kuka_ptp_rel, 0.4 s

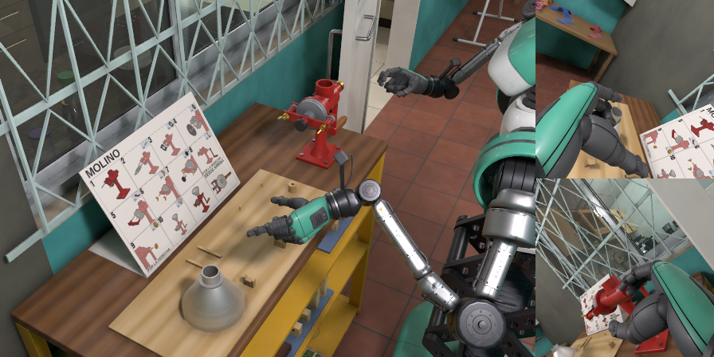R joints 3 112 -37 126 76 58 81, 428 -244 209, 26 96 -1, 91 -25 34, 46, tips 15 16 124, 24 77 125, 6 78 125, -10 40 66, -21 39 60. L joints 4 48 15 132 -2 -78 129, 520 447 227, 94 -1 -34, -1 -100 0, 71, tips 15 11 123, 15 -105 124, 6 -44 75, -10 -40 66, -22 -39 60. Torso joints 239. Base. Camera 140 1250 1024, 33 -71 -62, -91 -42 0

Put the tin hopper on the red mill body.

R: PTP_REL {A1 -0.03, A2 -0.06, A3 0.08, A4 -0.03, A5 -0.01, A6 -0.08, A7 0.01}
R: GRIP(46.3)
L: PTP_REL {A1 -13.08, A2 -5.64, A3 19.27, A4 -4.22, A5 18.89, A6 17.20, A7 -11.26}
L: GRIP(48.7)
L: SET_thumb({thumb_x 0.2, thumb_y -6.4, thumb_z -0.9})
L: SET_index({index_x 0.3, index_y 13.1, index_z 1.0})
